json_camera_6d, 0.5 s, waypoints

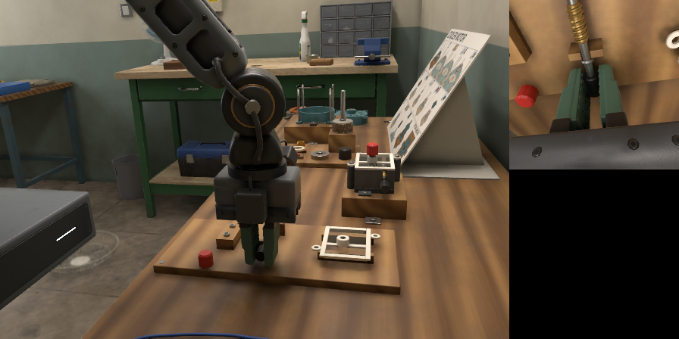R 9 101 569, 5 95 30, 97 2 -24, 13. Base. Camera 308, -5 -95 -31
{"arm": {"position": [0.009, 0.101, 0.569], "rotation": [0.232, -0.308, 0.923, 0.971, 0.022, -0.236], "gripper": 0.013}, "base": [0.000, 0.000, 0.000]}

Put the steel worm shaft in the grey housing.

{"arm": {"position": [0.007, 0.070, 0.573], "rotation": [0.232, -0.309, 0.923, 0.971, 0.022, -0.236], "gripper": 0.000}, "base": [0.000, 0.000, 0.000]}
